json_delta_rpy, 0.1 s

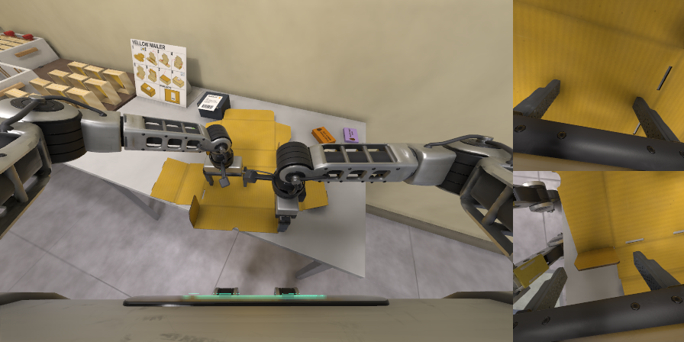R 309 -68 82, 0 0 -100, 100 -4 0, 100. L 439 100 15, 0 0 -100, 4 100 0, 110. Base. Head 0 54. Camera 109 0 540, 59 0 -81, 0 -100 0

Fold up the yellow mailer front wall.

{"right": {"position": {"x": 0.1, "y": 0.0, "z": -15.5}}, "left": {"position": {"x": -0.3, "y": 0.1, "z": -0.4}}}
